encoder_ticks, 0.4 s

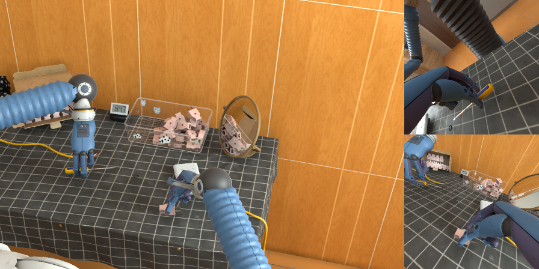R joints 33 52 -28 109 67 -55 30, 699 -283 643, -9 49 -87, 98 19 0, 13, tips 15 19 145, 15 61 142, 6 33 83, -8 23 71. L joints 77 17 -71 71 100 -104 -104, 761 -3 655, 2 1 -100, 94 35 2, 11, tips 14 -28 144, 25 -55 143, 7 -53 142, -9 -34 58. Torso joints 218. Camera -521 -616 1936, 76 15 -64, 23 -97 3
2420,2642,1726,3290,2811,1419,2388,13,15,19,145,15,61,142,6,33,83,-8,23,71,2921,2239,1236,2860,3183,866,866,11,14,-28,144,25,-55,143,7,-53,142,-9,-34,58,218

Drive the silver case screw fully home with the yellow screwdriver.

2420,2642,1726,3290,2811,1419,2389,17,11,15,144,15,61,142,7,35,81,-9,24,70,2934,2191,1189,2901,3214,889,896,0,17,-55,141,21,-39,137,6,-40,135,-9,-35,58,218
